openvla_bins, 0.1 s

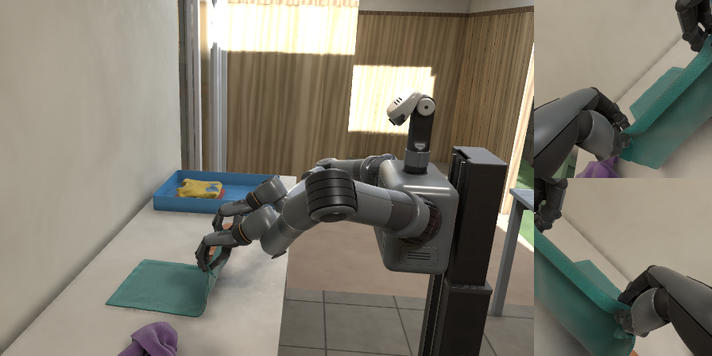R -140 185 1514, -31 89 32, -95 -28 -16, 0, tips 19 44 122, 25 59 126, 6 57 124, -13 51 121. L -159 247 1320, -31 90 31, 91 37 -17, 1, tips 16 -43 121, 25 -59 125, 6 -61 125, -13 -53 121. Base. Camera 1605, 3 -95 -30

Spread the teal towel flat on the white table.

134 135 129 127 129 126 0 128 128 128 128 128 128 128 128 128 128 128 128 135 135 129 128 128 127 0 128 128 128 128 128 128 128 128 128 128 128 128 128 128 128
